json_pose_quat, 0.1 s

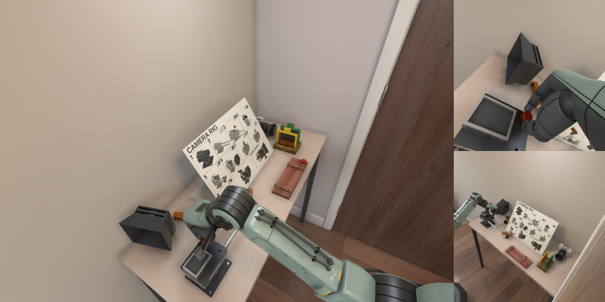R 663 375 110, 0 1 -100, 94 34 0, 6, tips 13 38 148, 22 72 150, 8 54 75, -13 52 67. Base. Camera 311 420 704, 71 -31 -63, -47 -88 -10
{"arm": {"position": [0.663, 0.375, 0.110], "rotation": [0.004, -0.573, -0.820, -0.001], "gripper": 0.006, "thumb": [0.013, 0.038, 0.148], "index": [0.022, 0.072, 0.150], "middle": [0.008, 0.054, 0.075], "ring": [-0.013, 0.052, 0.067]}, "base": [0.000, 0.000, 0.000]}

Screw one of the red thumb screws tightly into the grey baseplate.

{"arm": {"position": [0.663, 0.375, 0.113], "rotation": [0.004, -0.575, -0.818, -0.001], "gripper": 0.005, "thumb": [0.013, 0.039, 0.148], "index": [0.022, 0.071, 0.150], "middle": [0.008, 0.053, 0.076]}}
